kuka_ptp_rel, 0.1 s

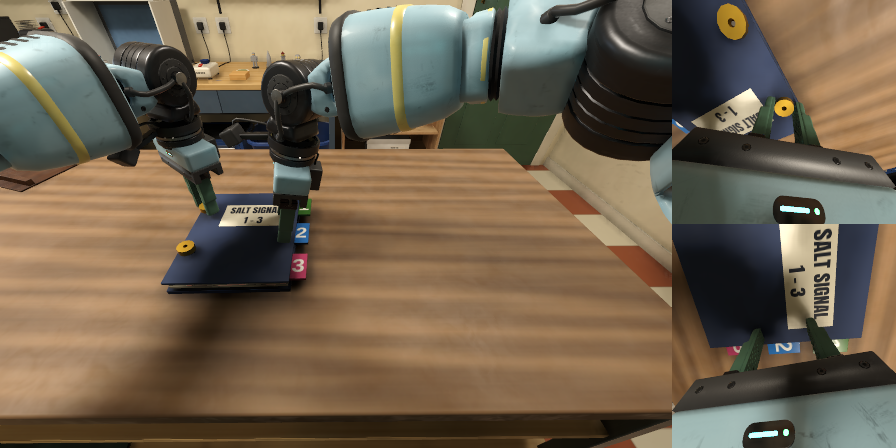R joints 152 7 -121 71 -47 65 142, 598 4 41, 2 21 -98, 100 -4 1, 60. L joints 138 14 -99 53 -77 93 167, 667 140 47, 0 1 -100, 78 63 1, 26. Torso joints 271. Base. Head -11 41. Camera 237 -16 340, 74 -14 -66, -19 -98 0

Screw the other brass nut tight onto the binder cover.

L: GRIP(9.4)
